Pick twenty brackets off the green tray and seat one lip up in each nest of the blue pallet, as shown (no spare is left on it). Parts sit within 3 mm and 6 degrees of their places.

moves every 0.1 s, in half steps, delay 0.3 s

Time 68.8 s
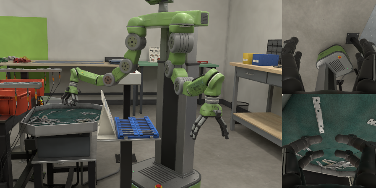C511 R368618745483594470585499447023t518480631i518520631m482520630r482480631e449564729 L578599542500600500401500490126t518574647i518426647m482426647r482574647e560555614

hold
hold
R500514500500500500500t500504500i500497500m500498501r500503500e500516500
R500530500t500506500i500495500m500495501r500505500
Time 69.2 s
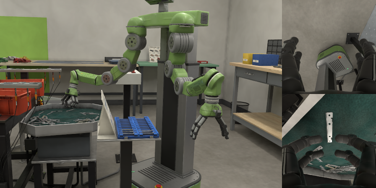C511 R367622749482594471585500448023t518480631i518520631m482520630r482480631e446562733 L578599542500600500401500490126t518574647i518426647m482426647r482574647e560555614

R503530500m500495500r500505500
R500514500t500504500i500495500m500495500r500505500
R503508500i500495500m500494500r500505500
Rm500495500r500505500
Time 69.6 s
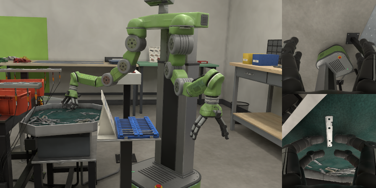C511 R366626749482594471585500448015t518485631i518516631m482516631r482484631e446564733 L578599542500600500401500490126t518574647i518426647m482426647r482574647e560556614

Rt500502501i500496501m500495500r500505500
Rt500503501i500496501m500494500r500505500
Ri500495501m500495500r500505500
Rt500499500i500499500m500499499r500501499
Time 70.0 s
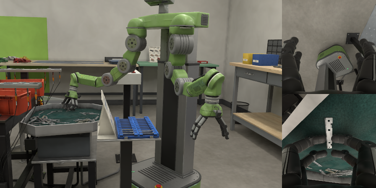C511 R366627749482594471585500448008t518488630i518512630m482510631r482490631e446564732 L578599541500600500401500490126t518574647i518426647m482426647r482574647e560556614

Rt500501498i500496497m500498497r500503497
Rt500504497i500493496m500495496r500505496
R501496501t500505497i500492495m500493495r500507495
R503484500i500492496m500494497r500506497
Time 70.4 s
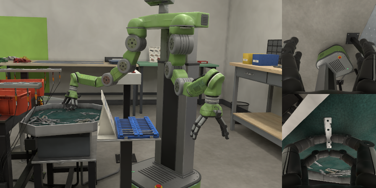C511 R367627749482594471585500448006t518488631i518511631m482507631r482493631e446564732 L578599541500600500401500490126t518574647i518426647m482426647r482574647e560556614

R501456501
R503436500t501503499i500495498m500497499r500503499
R500450500m500498499r500502499
R501480499m500497499r500503499
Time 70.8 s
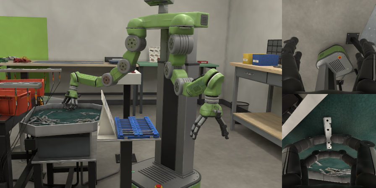C511 R367625749482594471585500448006t518488630i518511630m482506629r482494629e446564732 L578599542500600500401500490126t518574647i518426647m482426647r482574647e560556614

hold
Ri500496498m500498499r500502499
R503498497
R508488480500502500500
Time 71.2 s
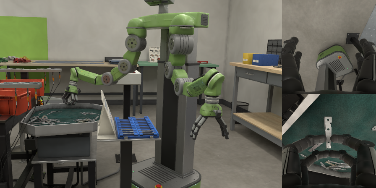C511 R367617749482594471585500448006t519488631i518511631m482506629r482494629e446563732 L578599541500600500401500490126t518574647i518426647m482426647r482574647e560556614

R515480454500504500500
R524480421500508500500
R533484391500512500500i500495497m500497498r500503498
R538488377500514500500t499504498i500494497m500496498r500504498
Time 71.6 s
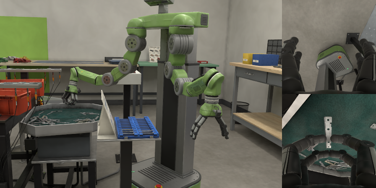C511 R367616746482594471585500447006t519488631i518511631m482506630r482494630e447564731 L578599542500600500401500490126t518574647i518426647m482426647r482574647e560556614

R539492370499516499500i501493496m500495498r500505498
R539496370499516499500t500505497i501492495m500494497r500506497
R540500368499518499500i501491495
R539500370499518499500i501491495m500494496r500506496
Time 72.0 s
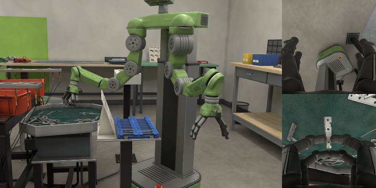C511 R374613723479594474580501440006t518488631i518511631m482506629r482494629e457570721 L578599541500600500401500490126t518574647i518426647m482426647r482574647e560556614

R539500370499520499500i501491495
R539498370497520500500i501491495
R541500371497520500500
R543500371499522499500
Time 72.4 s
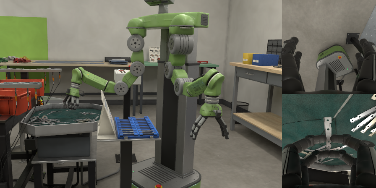C511 R382613696476594477571501429006t519488631i518510631m482506629r482494629e469575711 L578599541500600500401500490126t518574647i518426647m482426647r482574647e560556614

R545500372499522499500
R553498378497522500500
R565498383497520500500
R580490394499520499500
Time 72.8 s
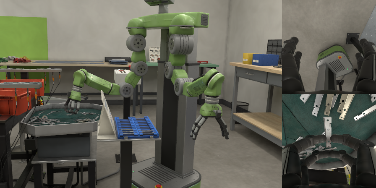C511 R390613668473595481559501419006t519488631i518510631m482506629r482494629e475577705 L578599541500600500401500490126t518574647i518426647m482426647r482574647e560556614

R590480406499520499500
R602462431499520499500
R612450456499518499500
R618446481499518499500i501491495
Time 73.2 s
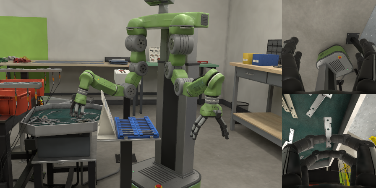C511 R404611644470594486545501411006t519488631i518510631m482506629r482494629e479578700 L578599541500600500401500490126t518574647i518426647m482426647r482574647e560556614

R625456501500518497500i501491495
R631474509500518497500i501491495
R633488512500516497500i502491495
R633494512500516497500i502491495
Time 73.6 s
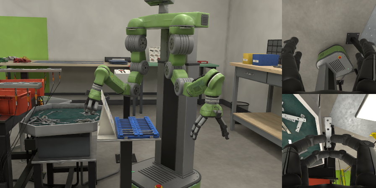C511 R428601636468594489532500405006t519488631i518510631m482506629r482494629e485577700 L578600541500600500401500490126t518574647i518426647m482426647r482574647e560556614

R632496502500514497500i502491495
R621494470501512496500i502491495
R607494438501508496500i502491495
R589494408i502491495
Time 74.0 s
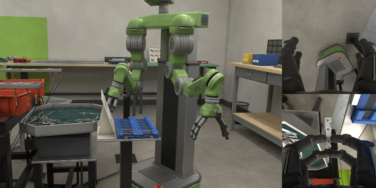C511 R456598638467594493521500402006t519488631i518510631m482506629r482494629e491575708 L578599541500600500401500490126t518574647i518426647m482426647r482574647e560556614

R571498388i502491495
R565498380500500497500i502491495
R565498383i502491495
R565496383i502491495
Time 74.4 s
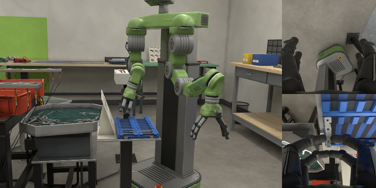C511 R477598623467594495516500401006t519488631i518510631m482506629r482494629e492571699 L578599541500600500401500490126t518574647i518426647m482426647r482574647e560556614

R565496383i502491495
R562498386i502491495
R557500397i502491495
R542512422i502491495
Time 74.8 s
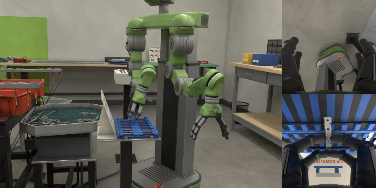C511 R491598598468595497515501401006t519488631i518510631m482506629r482494629e498567674 L578599541500600500401500490126t518574647i518426647m482426647r482574647e560556614

R528522449i502491495
R513526474i502491495
R502520489i502491495
R497512497i503491495
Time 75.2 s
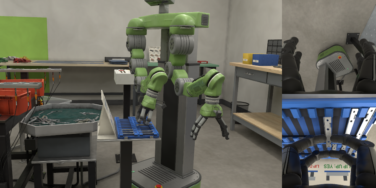C511 R502600579468595497515502401006t519488631i518510631m482506629r482494629e505560655 L578600541500600500401500490126t518574647i518426647m482426647r482574647e560556614

R497504500i503492496m500495497r500505497
Rt499503498i503495497m500497499r500503499
Ri502496497m500498499r500502499
Ri502496497
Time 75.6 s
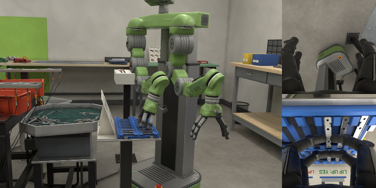C511 R503604576468595495515500401006t519488631i518510631m482506629r482494629e505559653 L578599541500600500401500490126t518574647i518426647m482426647r482574647e560556614

Ri502496498
R499496501i502496498
Ri502496498e500476506
Ri502496498
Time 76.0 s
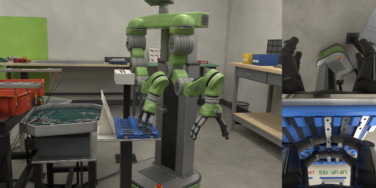C511 R503604576469595495516500401006t518488631i518511631m482506630r482494630e505560653 L578599541500600500401500490126t518574647i518426647m482426647r482574647e560556614

R500498503i502495498
Rt501502499i502495498
Ri502495497
R500498503t500501499i501498498m500499499r500501499
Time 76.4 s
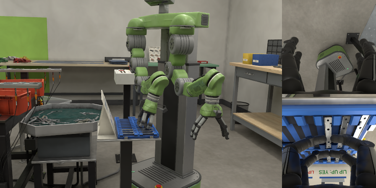C511 R503604576469595495516500401006t518488630i518511631m482506630r482494630e505560653 L578599541500600500401500490126t518574647i518426647m482426647r482574647e560556614

Rt499500500i500501500m500499500r500501500
R500496503t500499500m500501500r500499500
Rt500498500i500502500m500502500r500498500
R500494503t500495500i500505500m500507500r500493500
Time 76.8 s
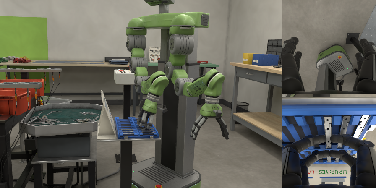C511 R503604576469595495516500401006t518488631i518510631m482507630r482493630e505560653 L578599541500600500401500490126t518574647i518426647m482426647r482574647e560556614

R499494501t500491500i500509500m500512500r500488500
R495484509t500494500
R488470524
R474466552
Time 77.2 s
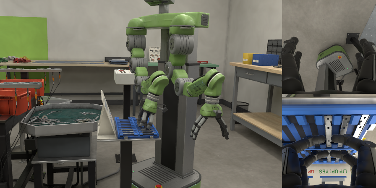C511 R503603576469595495516500401012t518485631i518513631m482510630r482490630e505560653 L578599541500600500401500490126t518574647i518426647m482426647r482574647e560556614

R454478585
R440492608
R435498620
R434500621
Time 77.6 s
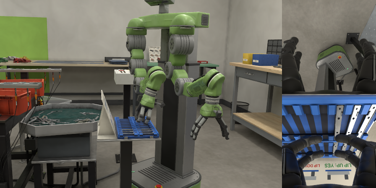C511 R499598583469595494516499401024t518480631i518520631m482519630r482481630e504562657 L578600541500600500401500490126t518574647i518426647m482426647r482574647e560556614

R432502623503502503500
R432502623503506503500
R431502621503514503500
R424504615503520503500
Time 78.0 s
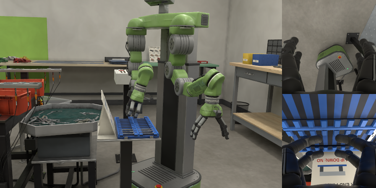C511 R484597611469595494516499401024t518480631i518520631m482519630r482481630e495570685 L578599541500600500401500490126t518574647i518426647m482426647r482574647e560556614

R412508601504524501500
R394514579504528501500
R379520554503532503500
R370524537503534503500
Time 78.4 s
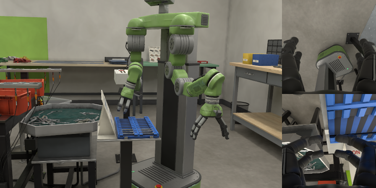C511 R470597632468595497506499400024t518480631i518520631m482519630r482481630e492571701 L578599541500600500401500490126t518574647i518426647m482426647r482574647e560556614

R367524532503534503500
R367528532500534503500
R368536533500536503500
R371540536502536504500
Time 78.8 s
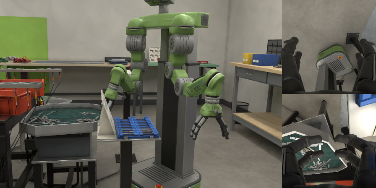C511 R445601643469595505484500401024t518480631i518520631m482519630r482481630e490574705 L578599541500600500401500490126t518574647i518426647m482426647r482574647e560556614

R373542540502534504500
R376532543500534503500
R373516546500536503500
R370502546499536504500
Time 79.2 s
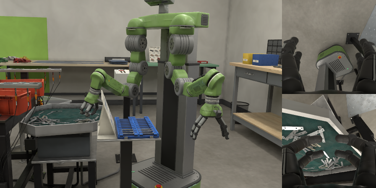C511 R415610651471595515457501410024t518480631i518520631m482519630r482481630e480578696 L578599541500600500401500490126t518574647i518426647m482426647r482574647e560556614

R367498546499534504500
R367500546500532503500
R367504546500530503500
R371510544500526503500
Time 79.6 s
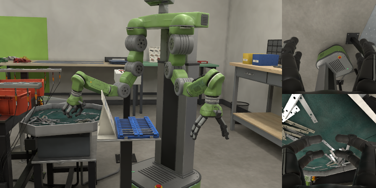C511 R392613659475594521438501422024t518480631i518520631m482519630r482481630e469576691 L578599541500600500401500490126t518574647i518426647m482426647r482574647e560556614

R378516543499524504500
R401522536499518504500
R433526525497510503500
R464522513497504503500
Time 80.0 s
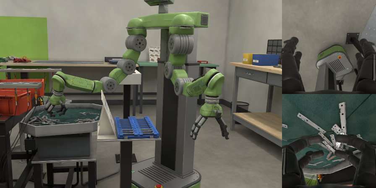C511 R365615669480594527423502436024t518480631i518520631m482519630r482481630e448567686 L578599541500600500401500490126t518574647i518426647m482426647r482574647e560556614

R486510506
Re496476499
hold
Re496474499
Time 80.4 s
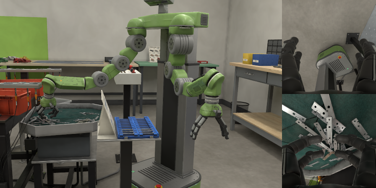C511 R352619673481594528418501442024t518480631i518520631m482519630r482481630e435558686 L578599541500600500401500490126t518574647i518426647m482426647r482574647e560556614

Re494474497
Re494474497
R500500500
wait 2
Re494474497
Re494474497
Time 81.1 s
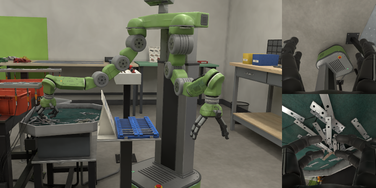C511 R352620673480594528419500442024t518480631i518520631m482519630r482481630e436558686 L578599541500600500401500490126t518574647i518426647m482426647r482574647e560556614

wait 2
R500514503t500504500i500497500m500498501r500502501
R497528506t500506500i500495500m500496501r500504501
R497530506t500506500i500495500m500495500r500505500
R499518501500500500500i500495500m500495500r500505500
Rt500503500i500495500m500495500r500505500
Ri500495500m500495500r500505500
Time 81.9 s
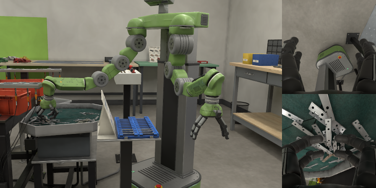C511 R352623673480594528419500442019t518483631i518518631m482518631r482482631e435558686 L578599541500600500401500490126t518574647i518426647m482426647r482574647e560556614

R501498501t500503500i500495500m500495500r500505500
Rt500503500i500495500m500495500r500505500
Rt500499500i500499500m500495500r500505500
Ri500500499m500495500r500505500
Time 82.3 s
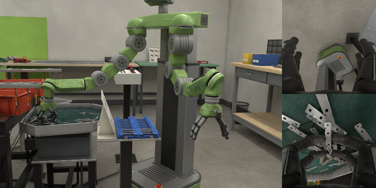C511 R351625673480594528418500442009t518487631i518512631m482512631r482488631e434557686 L578599541500600500401500490126t518574647i518426647m482426647r482574647e560556614

Rt500502498i500496497m500498498r500502498
Rt500505497i500493496m500496496r500504496
R501492501
R501484501i500493497
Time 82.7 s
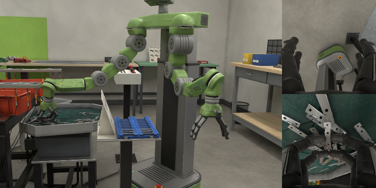C511 R351625673480594528418500442007t518487631i518511631m482507631r482493631e434557686 L578599541500600500401500490126t518574647i518426647m482426647r482574647e560556614

R501470501t500506497i500492497m500495498r500505498
R501462501i500492496
R499470501t500507496i500491496m500494497r500506497
hold
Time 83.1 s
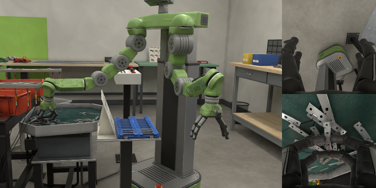C511 R351624673480594528419500442006t518487631i518510630m482506629r482494629e435557686 L578599541500600500401500490126t518574647i518426647m482426647r482574647e560556614

hold
hold
R521484495500498500500i500492496m500495497r500505497
R546472486500494500500t501505497i500495497m500498499r500502499
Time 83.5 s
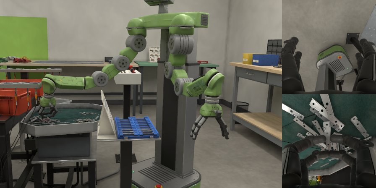C511 R351619674480594528419500442006t518488631i518510631m482506629r482494629e435557686 L578599541500600500401500490126t518574647i518426647m482426647r482574647e560556614

R582472473500486500500t501504497
R610476463500480500500t500505497i500494497m500497499r500503499
R626484459501476499500i500493497m500496498r500504498
R631492456501472499500t500506496i500492495m500495497r500505497
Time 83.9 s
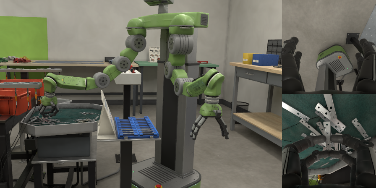C511 R355616672480594527420500440006t518488631i518510631m482506629r482494629e439561686 L578599541500600500401500490126t518574647i518426647m482426647r482574647e560556614

R633498454501468499500i500491495m500494497r500506497
R633500454501466499500t500507496i500490494m500494496r500506496
R631500456501466499500
R633496457501466499500
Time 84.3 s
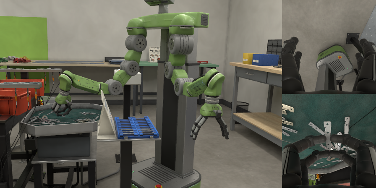C511 R380612663474594523431499427006t518488631i518510631m482506630r482494630e459572689 L578599541500600500401500490126t518574647i518426647m482426647r482574647e560556614

R630480457500464497500
R626464459500464497500
R626458464500466497500
R631460471500466497500
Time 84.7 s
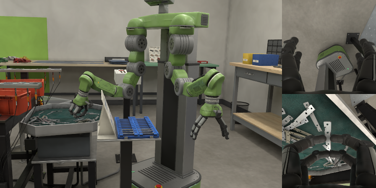C511 R411611652468594516454499411006t518488631i518510631m482506629r482494629e481578697 L578599541500600500401500490126t518574647i518426647m482426647r482574647e560556614

R632466472500466497500
R633472471501466499500
R635476470501468499500
R633480465500468497500
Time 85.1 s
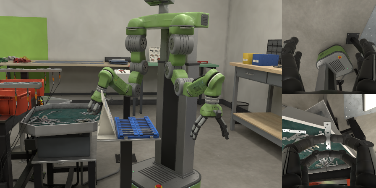C511 R434604645466594508475499403006t518488631i518510631m482506629r482494629e488577702 L578599541500600500401500490126t518574647i518426647m482426647r482574647e560556614

R617486445500472497500
R600490418500476497500
R574494391500482497500
R551498375500488497500
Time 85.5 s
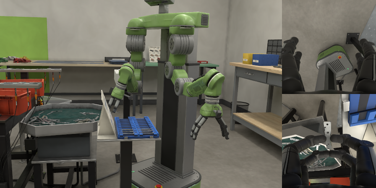C511 R464598637464593500501500400006t518488631i518510631m482506629r482494629e492572705 L578599541500600500401500490126t518574647i518426647m482426647r482574647e560556614

R533498367
R525498365497496497500
R519498368
R514500376
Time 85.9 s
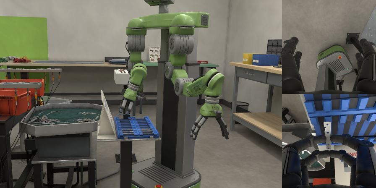C511 R478598614465594497511501401006t518488631i518510631m482506629r482494629e494569682 L578599541500600500401500490126t518574647i518426647m482426647r482574647e560556614

R506512405
R499524439
R497528470
R498522487
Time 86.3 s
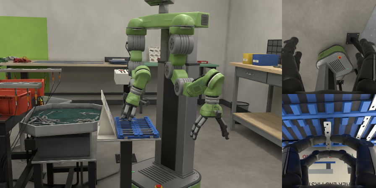C511 R481598587466594497512502401006t518488631i518510631m482506629r482494629e496564660 L578600541500600500401500490126t518574647i518426647m482426647r482574647e560556614

R500512497
Rt500505497i500493496m500496498r500504498
Rt500503498i500495497m500498499r500502499
hold
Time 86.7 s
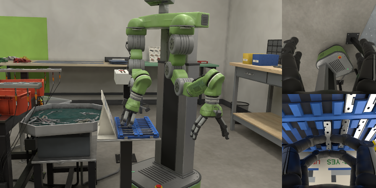C511 R481604581466594496512501401006t518488631i518510631m482506629r482494629e496564657 L578599541500600500401500490126t518574647i518426647m482426647r482574647e560556614

Ri500496498m500499499r500501499
Rt500501500i500499500m500499500r500501500
R500496503t500499500i500501500m500500499r500500499
Ri500502500m500501500r500499500
R499496501t500497500i500503500m500502500r500498500
R499494501t500494500i500506500m500508501r500492501
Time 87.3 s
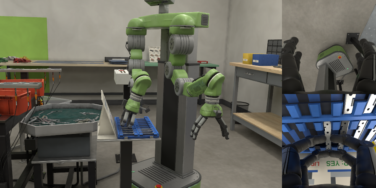C511 R481604580466594496512500401006t518488631i518510631m482507630r482493630e496564658 L578599541500600500401500490126t518574647i518426647m482426647r482574647e560556614

R500490506t500492500i500509500m500512501r500488501
R503478517t500495499i500507499
R506466535
R501470569
